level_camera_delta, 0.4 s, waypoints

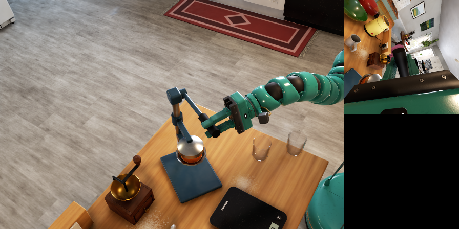R 32 749 602, -90 19 -38, -24 -96 11, 28. Camera 1142, -7 75 66, 100 9 0

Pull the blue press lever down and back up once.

R494520507510502504491
